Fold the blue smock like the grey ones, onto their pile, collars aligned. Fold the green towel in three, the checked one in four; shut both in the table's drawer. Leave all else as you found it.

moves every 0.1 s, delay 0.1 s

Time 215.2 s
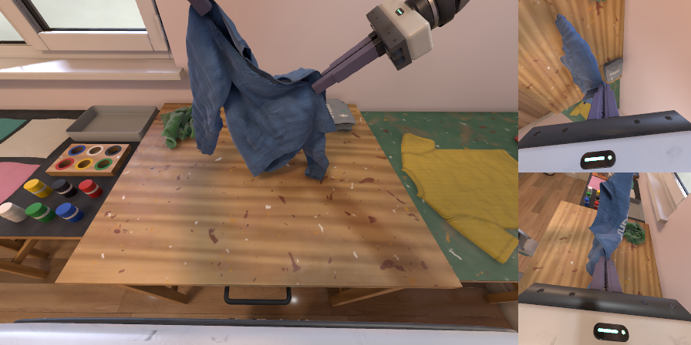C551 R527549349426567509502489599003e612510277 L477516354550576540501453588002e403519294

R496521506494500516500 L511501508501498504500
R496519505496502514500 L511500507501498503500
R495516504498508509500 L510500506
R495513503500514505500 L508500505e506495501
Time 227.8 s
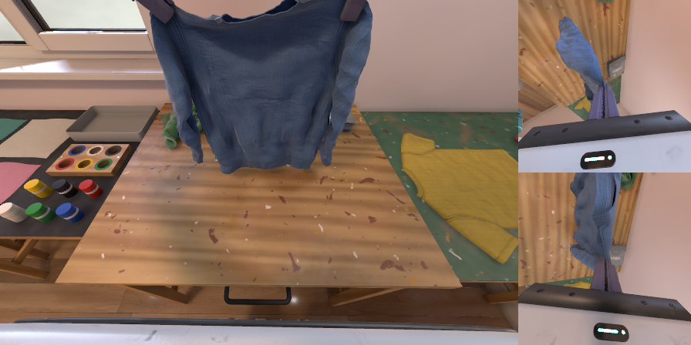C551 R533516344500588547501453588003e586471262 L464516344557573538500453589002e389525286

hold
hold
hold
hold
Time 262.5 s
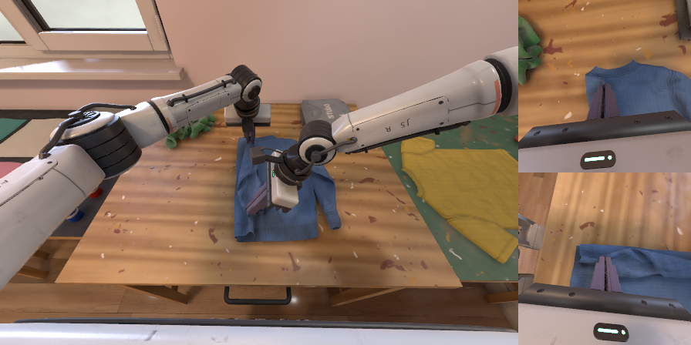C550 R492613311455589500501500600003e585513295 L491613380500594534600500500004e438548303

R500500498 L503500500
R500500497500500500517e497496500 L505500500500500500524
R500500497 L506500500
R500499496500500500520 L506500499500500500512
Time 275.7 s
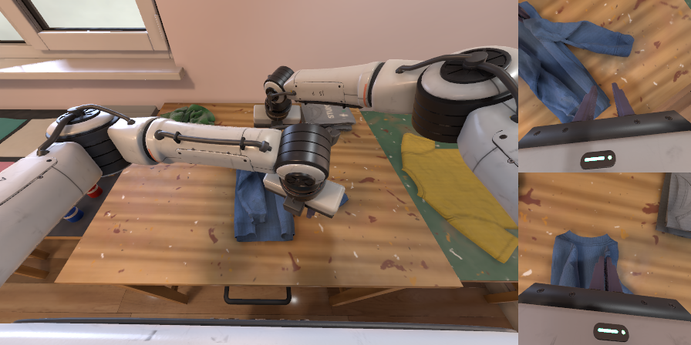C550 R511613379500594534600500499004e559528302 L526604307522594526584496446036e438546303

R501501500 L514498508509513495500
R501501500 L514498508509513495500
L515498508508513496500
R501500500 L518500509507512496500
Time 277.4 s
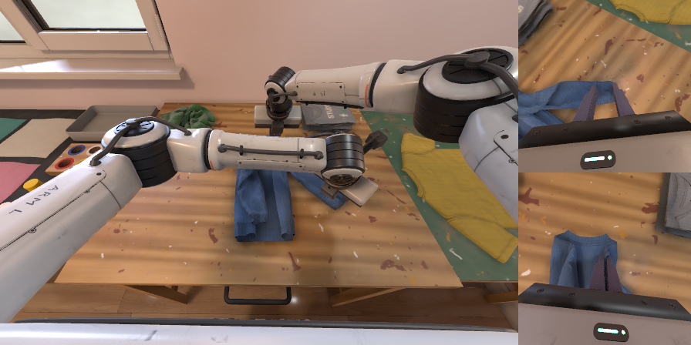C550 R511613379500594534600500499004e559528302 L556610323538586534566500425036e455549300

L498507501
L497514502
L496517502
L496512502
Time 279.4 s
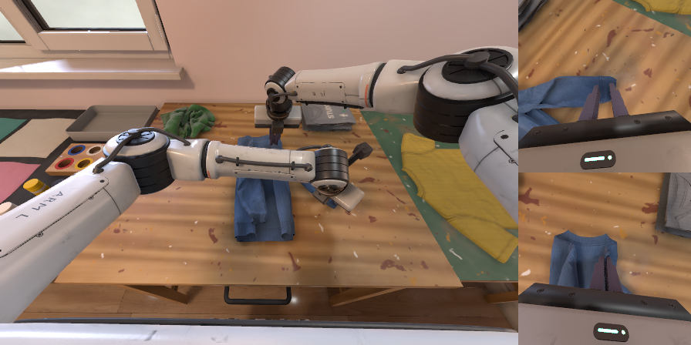C550 R511613379500594534600500499004e559528302 L554618324538586534566500425023e453554300

L498503502
L498503502500500501495
hold
L498503502500500501496
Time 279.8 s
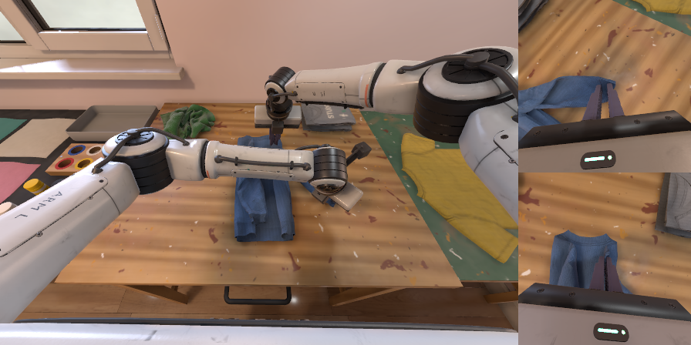C550 R511613379500594534600500499004e559528302 L553618325538586534566500425013e453554300

L497503503
L497504503500499500497
hold
L497503502500500501495
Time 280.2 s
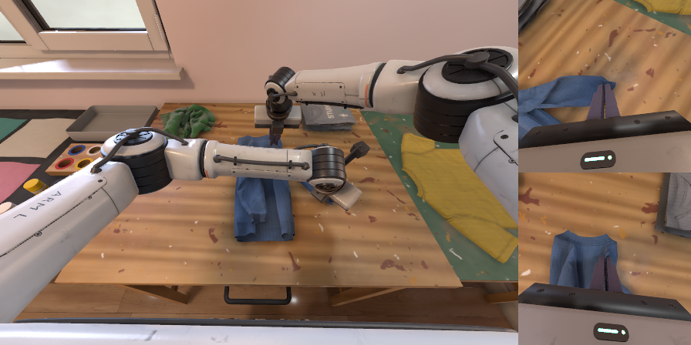C550 R511613379500594534600500499004e559528302 L553618325538586534566500425004e452554300

L497504503
hold
L498504502
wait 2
L498497500
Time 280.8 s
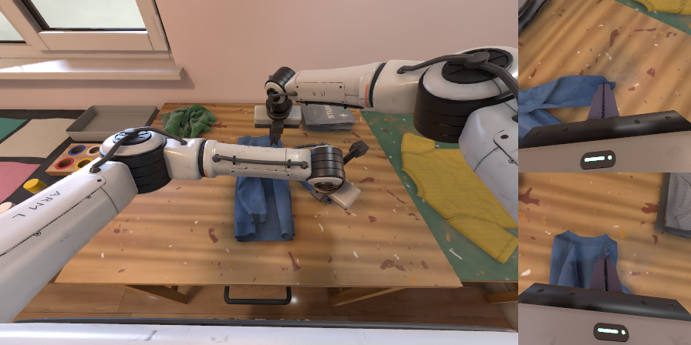C550 R511613379500594534600500499004e559528302 L552618326538586534566500425002e452554300

L496494500
L496488500
L495484498
L495485498
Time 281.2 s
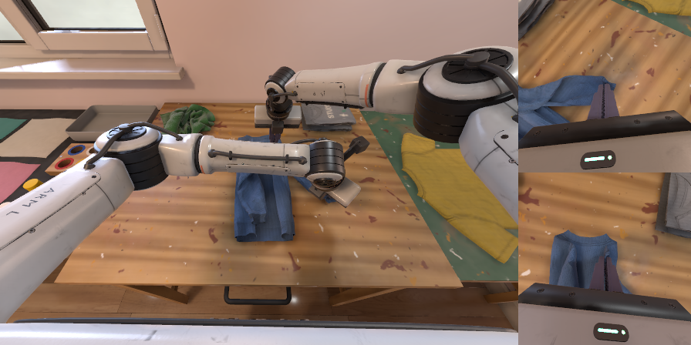C550 R511613379500594534600500499004e559528302 L550613325537586534566501425002e450551301

L497488499
L498494500
hold
hold
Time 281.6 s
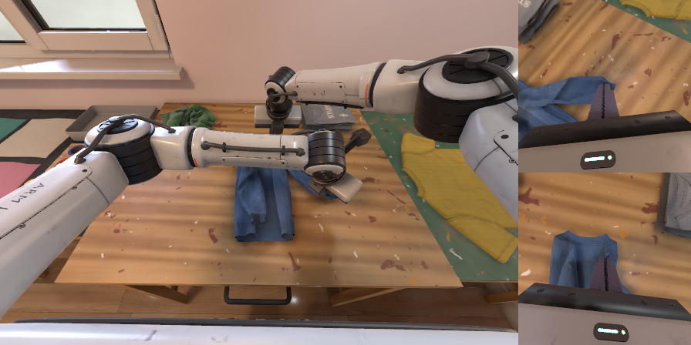C551 R511613379500594534600500499004e559528302 L549610325537586534566501425002e449549302

hold
L497497498499501500500
L493493495499502500500
L488489493500503500500
L484487491500503500500
L481486490499504500500
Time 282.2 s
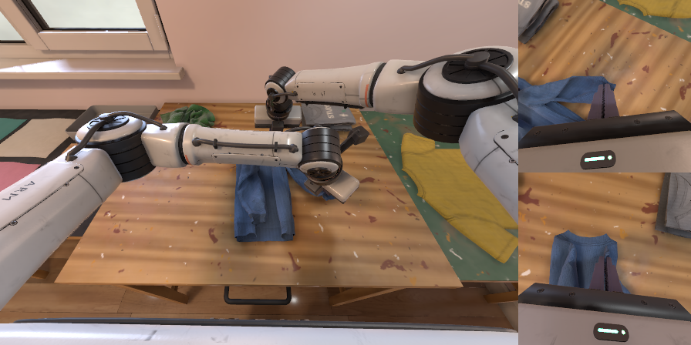C551 R511613379500594534600500499004e559528302 L546607323538586533564500423002e445548302

L478487489499506500500
L475489489499507500500
L473492490500508500500
L472495491500508500500
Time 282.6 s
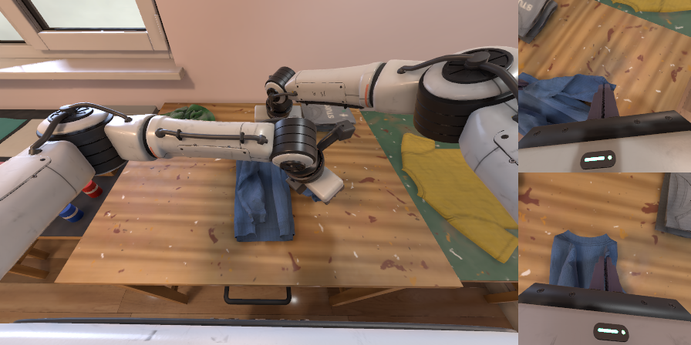C551 R511613379500594534600500499004e559528302 L537602319541586529558499419002e434545303

L471497491499508501500
L471499492499507501500
L471501494500505500500
L471503495500504500500
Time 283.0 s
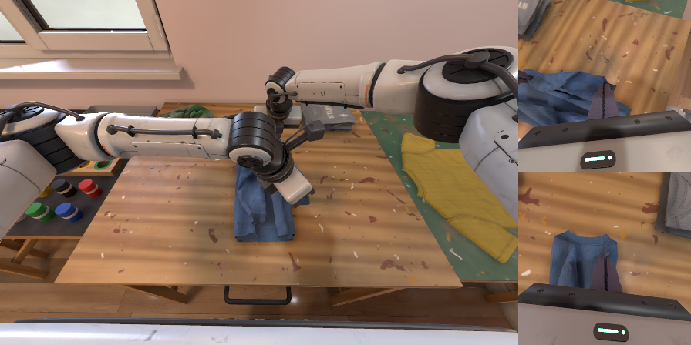C551 R511613379500594534600500499004e559528302 L524600315544587524548500412002e419544301

L471505496500505500500
L472508497500507500500
L473511497499509501500
L477514498499509501500
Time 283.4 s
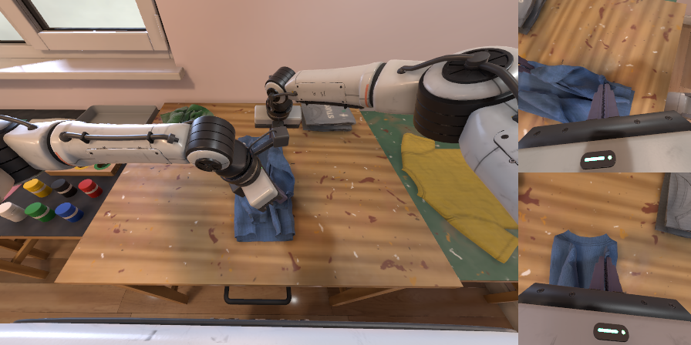C550 R511613379500594534600500499004e559528302 L511602313546586521541500409002e405545296

L483516498500508500500
L495517498500505500500
L506516498
L511512498
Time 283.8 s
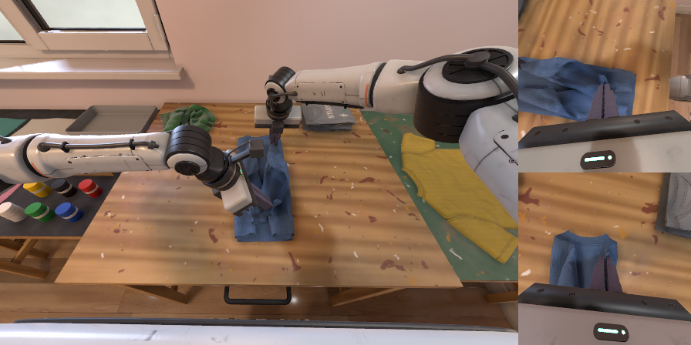C550 R511613379500594534600500499004e559528302 L505609312548587515530499405002e398548291

L510507499
L506503500
hold
hold
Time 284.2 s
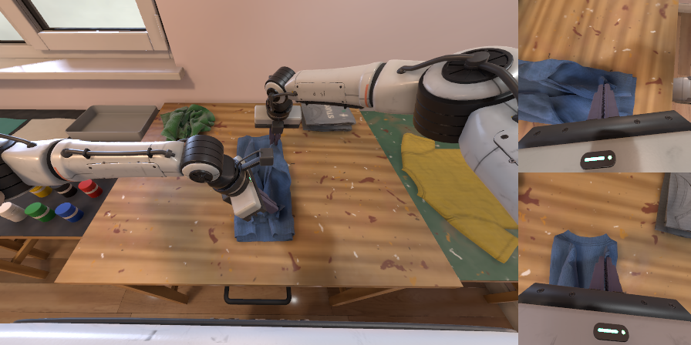C550 R511613379500594534600500499004e559528302 L508612311548587515530499405002e402550293

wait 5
R499500500500500500510 L500500500500500500510
R498500500 L500500499500500500508
R497500500 L500500498
R496500500500500500524 L499500497500500500518
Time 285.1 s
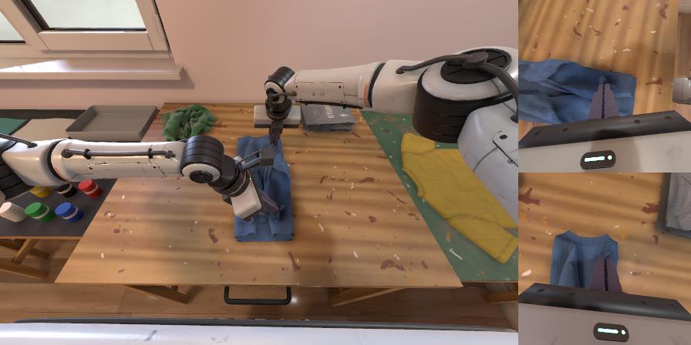C551 R511613379500594534600500499004e559528302 L508612311548587515530499405010e402550293

R495500500 L499500496
R494499500500500500511 L499499495500500500519
R493493499 L497494495
R494486498 L496487497500500500504
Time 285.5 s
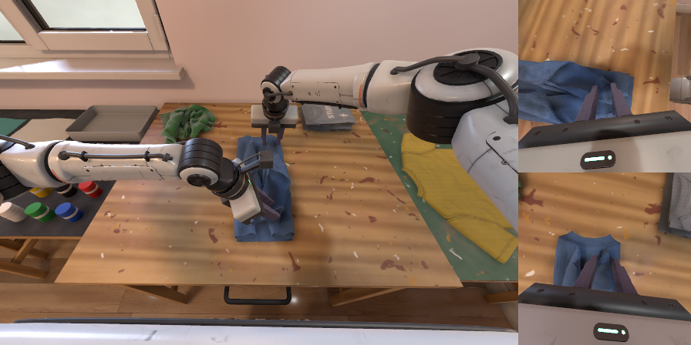C551 R508613379500594534600500499038e557528302 L508612309548587515531499405030e401550292

R496477497500499499500 L494479499499498500500
R499473496499497499500 L492476502498495500500
R502481496499495500500 L492482507496491500500
R504492497499493500500 L492491511493487500500
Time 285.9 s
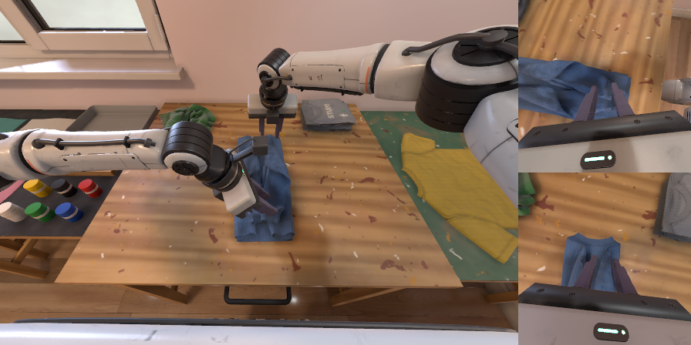C550 R507603378500594534600499502038e557523302 L505603310547587516536498407034e399546292

R505496498498491499500 L492496513492484500500
R505496497498491498500 L492496514492484500500
R505497496498492499500 L492495513493484500500
R505497497498492499500 L492495513493484501500
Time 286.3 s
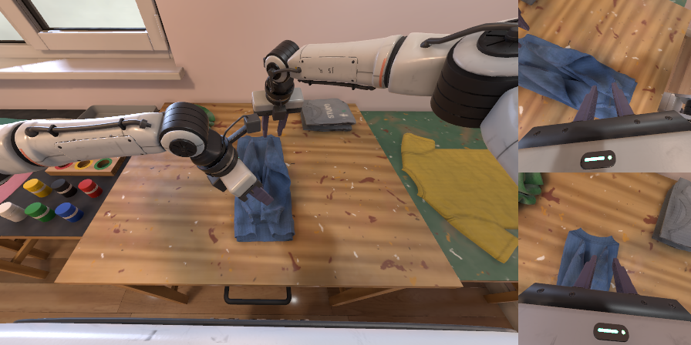C550 R509601376497595532599498515038e561522301 L501601315544589516556487418034e398544292

R505497498499492499500 L492496513492484501500
R504497497499491499500 L492497513492484500500
R505497497498491499500 L492496513493484500500
R505496497498492499500 L492495513493484501500
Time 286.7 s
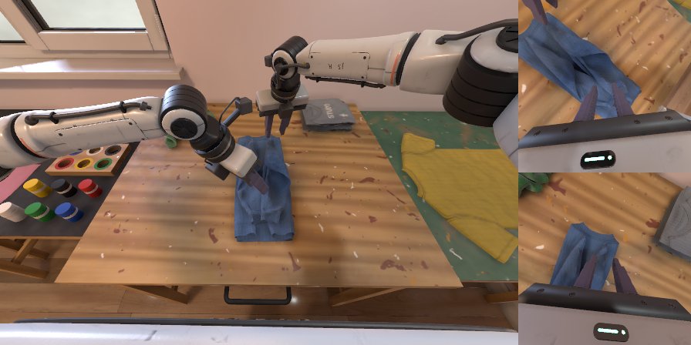C550 R512600375494596529596497529038e565521301 L497599322539591515576478439034e399543292

R505497497498492499500 L492495514493484500500
R505497497498492499500 L492496513492484500500
R505496497498492499500 L492496513492484500500
R505496497499492499497 L493496513493485501500e504493503
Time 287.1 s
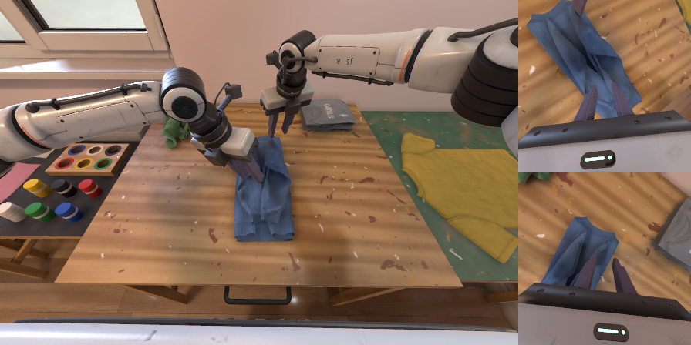C550 R513598374493596525592497540038e567521301 L494597327535593514587473459034e399542293

R505497497499492499500 L493497513493485501500e504493503
R504498497498491499500 L493497513493484500500
R502499497498490499500 L493499513494483500500
R501501498499490499500 L495500512495483500500
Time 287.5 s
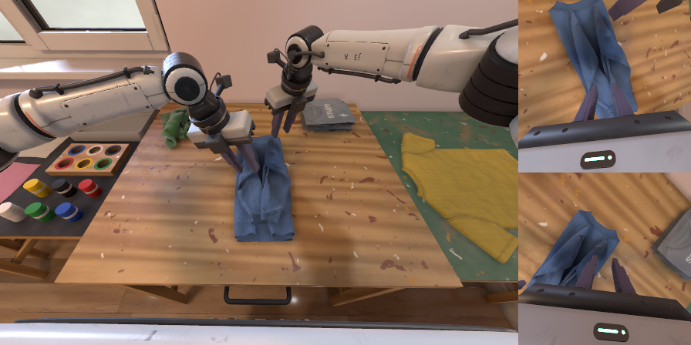C551 R515597372491597522586496552035e569521301 L491596333532594512594470485034e401540294

R501501498499490499500 L496501512495484500500
R501501498499490500500 L496501513494484500500
R500501498499490500500 L496502513494483501500
R500501498499491500500 L496502513495483501500
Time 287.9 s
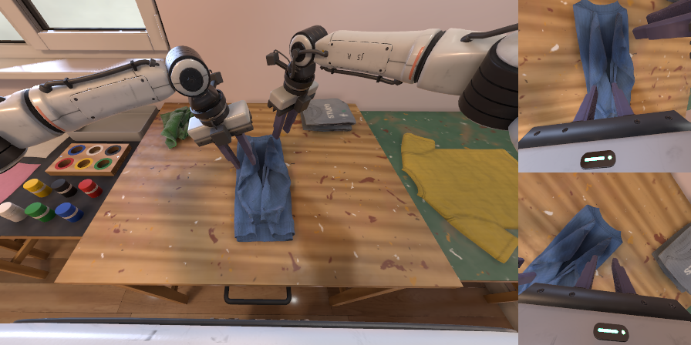C550 R516597372489597519577496564035e570522301 L489596338529595511595470512034e403539295

R500501498499491500500 L495501512495484500500
R501501499499490499500 L495501512495483500500
R501501499499490499500 L496501513494483500500
R500501498498490500500 L496501513494484500500
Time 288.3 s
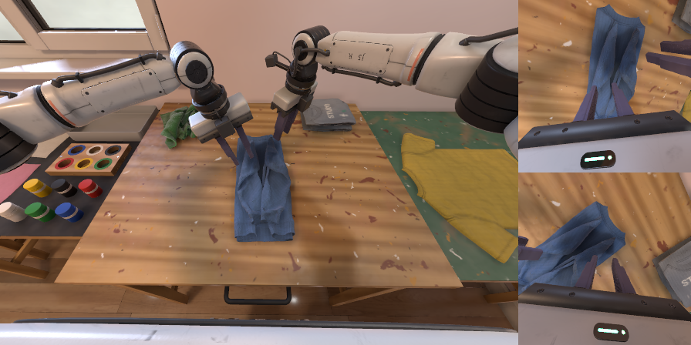C550 R516598371487598516566497575035e571523301 L487597343526596510588472538034e406539297

R501501498498490500500 L495501512495484501500e508495504
R501501498499490500500 L496502512495483501500e507494503
R500501498499490500500 L496501513495483500500
R501500498499490499500 L495501513495483500500
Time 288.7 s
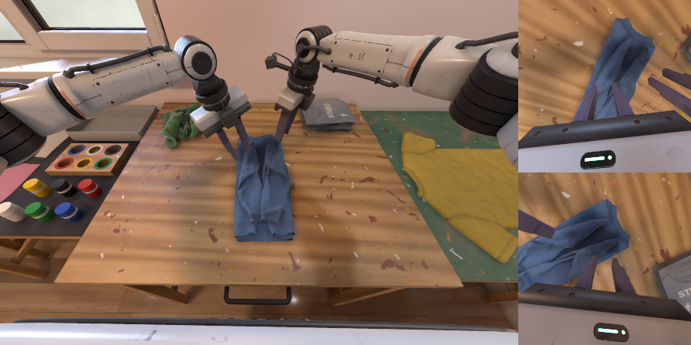C551 R516598370485598512554498584035e570525301 L485597349523597508576477561034e409538298

R500501498499490499500 L496502512494484500500
R500501498499490500500 L496501512494484500500
R500502498499490500500 L496501512495483501500
R501502498499490500500 L496502513495483501500
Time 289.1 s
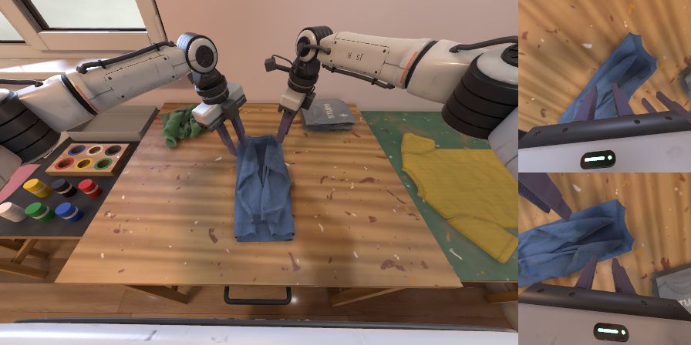C551 R516599369484598508540499592035e569526301 L483598354522598504558484580034e413538300

R500503498499489500500 L497504513495483501500
R498504499500489500500 L499505513496483501500
R498505499500489500500 L500506513496483501500
R498505498500488500500 L499506513496483501500
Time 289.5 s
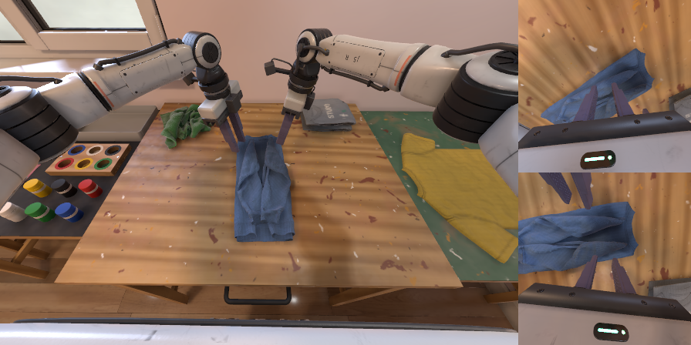C551 R516600368483598504525500597035e567528302 L482599360519598503535491593034e419538301

R498505499500489500500 L500505513496484500500
R498505499500490500500 L500505512497485500500
R499504499500491500500 L499504510497487501500
R499503499500493500500 L499503509497489501500
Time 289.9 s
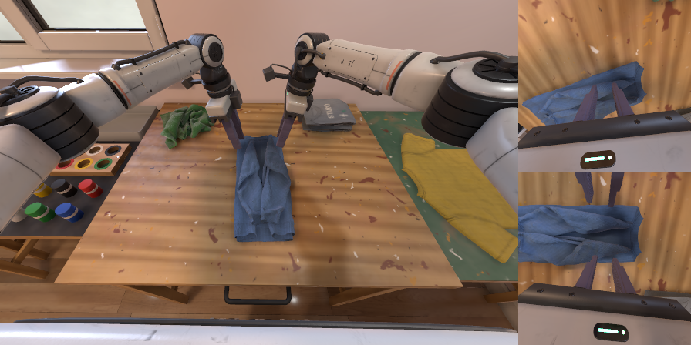C551 R515602368482598501508500600035e565530302 L482602365518598501512497599034e426539303

R499502499500495500500 L500502507498492501500
R499502499500496500500 L500502504499495500500
L500501502500497500500
hold
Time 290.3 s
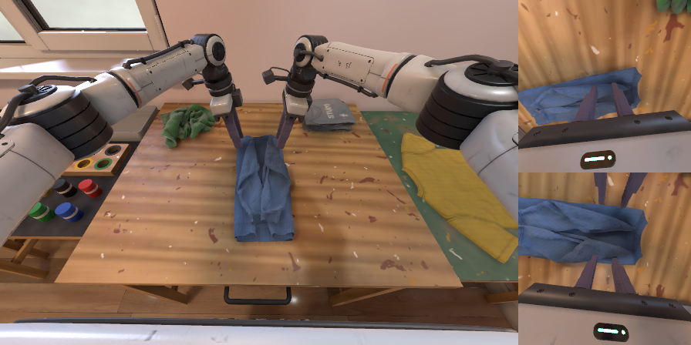C551 R515603367482598500501500600035e564531302 L482603368518598500501500600034e431539303

hold
B501500500
B510500500
B524500500
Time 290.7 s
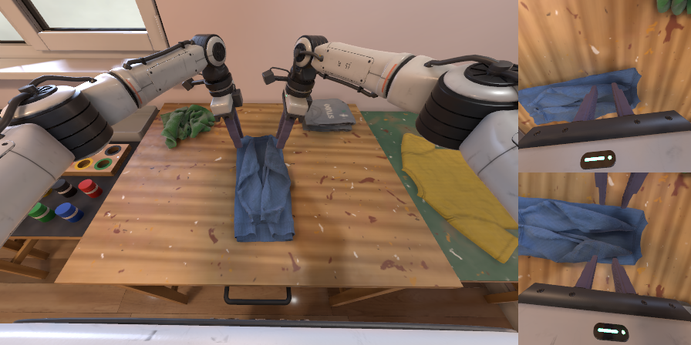C550 R515603368482598500501500600035e564531302 L482603368518598500501500600034e431539303

B536500500
B538500500
B528500500
B512500500
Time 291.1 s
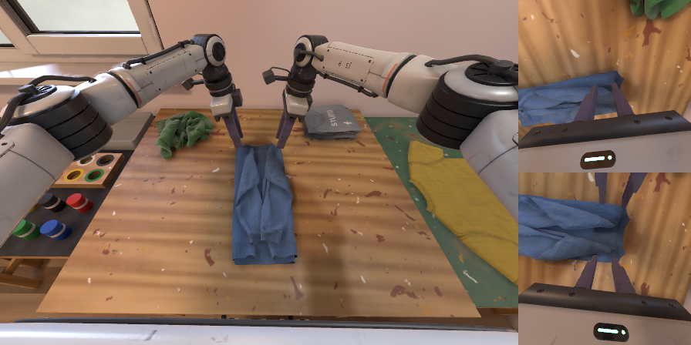C551 R515604367482598500501500600035e564531300 L482603367517598500501500600034e431538301

hold
hold
hold
hold
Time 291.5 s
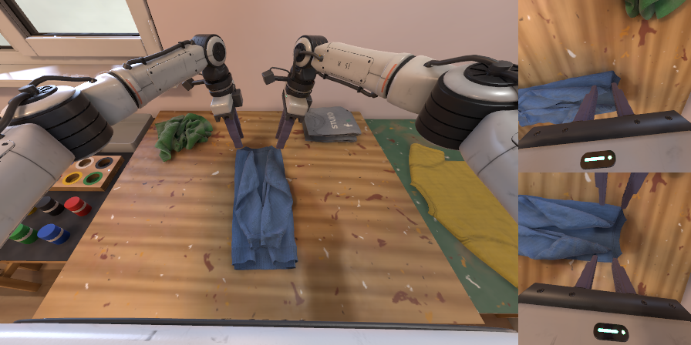C550 R515603368482598500501500600035e564531303 L482603368518598500501500600034e431539304

hold
R500500500
R499505499 L500505499
R498510498 L500511498
R498515498 L500517497
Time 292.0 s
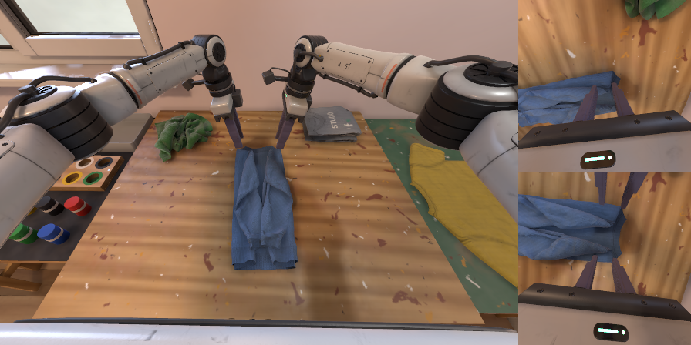C550 R515604367482598500501500600035e564532302 L482604368518598500501500600034e431539303

R497519497 L501520496
R496517497 L501519497
R497512498 L500513498
L500507498
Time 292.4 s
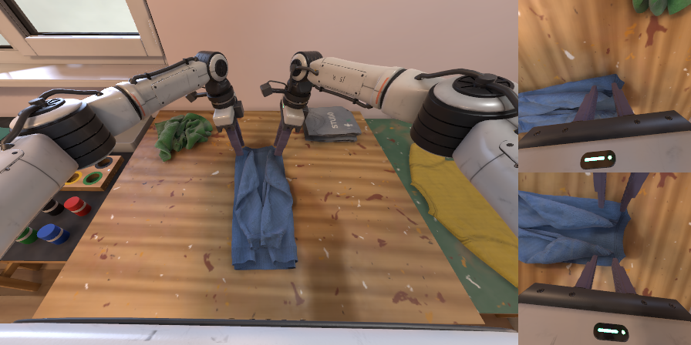C551 R513611366482598500501500600035e564535302 L482611366518598500501500600034e430543303

R500502500
hold
hold
R500503500 L500502500
R500508500 L501507500
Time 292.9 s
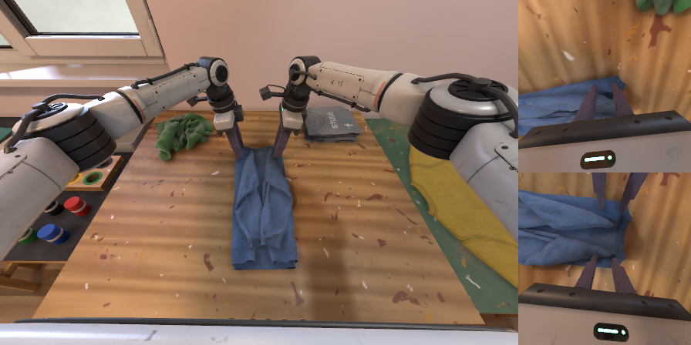C551 R513613366482598500501500600035e563536302 L482613366518598500501500600034e429544303

R500512500 L501511500
R500514500 L501512500
R499512500 L500510501
R499507500 L499504501
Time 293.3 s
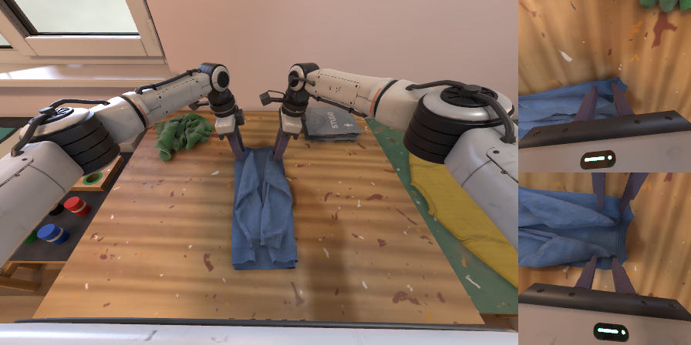C551 R513618366482598500501500600035e562539302 L483618366518598500501500600034e431547302

L499500500
hold
L500502500
R500503500 L501503500
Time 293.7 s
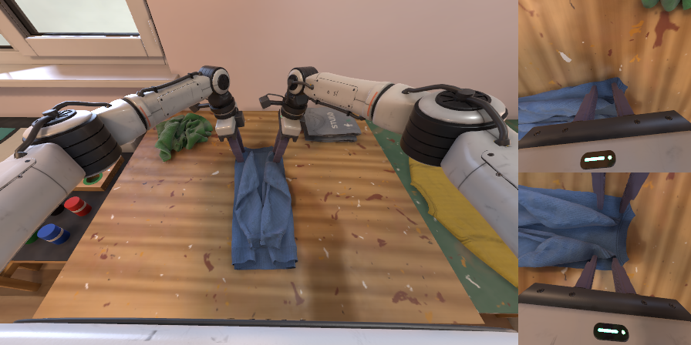C550 R513618366482598500501500600035e562539302 L483618366518598500501500600034e430547303

L501503501
L500503500
L500504500
hold
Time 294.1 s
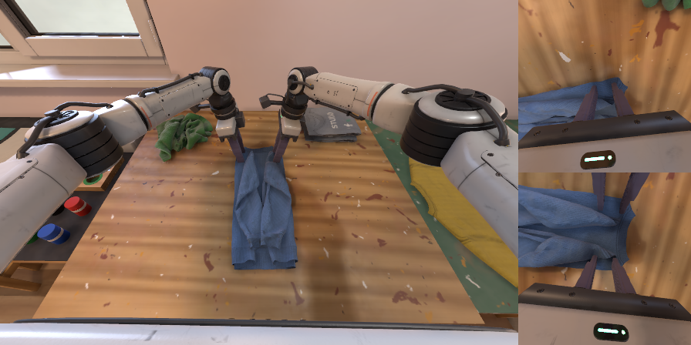C550 R513618366482598500501500600035e562539302 L483619366518598500501499600034e431547303

R500504500500500500496 L500503499500500500497
R500504499
R500504498500500500490 L500504498499500500492
R500504497499500500490 L500504497
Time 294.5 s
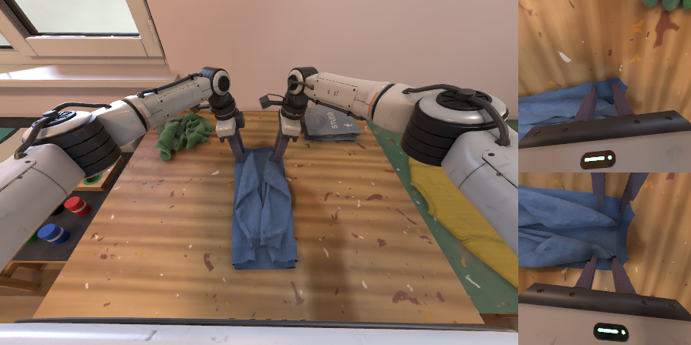C550 R513618366482598500501500600035e563539302 L483619366518598501501499600031e430547303

R500503497499500500497 L500504496499500500496
R500503496 L500504496
R500504496500500500492 L500504496499500500495
R500504497 L500505496
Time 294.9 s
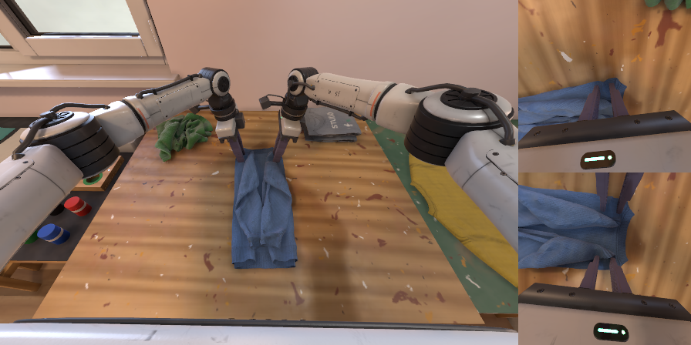C550 R513618365482598500501500600026e564539302 L483619365518598501501499600023e429547302

R500504496499500500490 L500505496499500500495
R500504497499500500495 L500504496
R500504497499500500494 L500504497499500500496
R500504497 L500505496
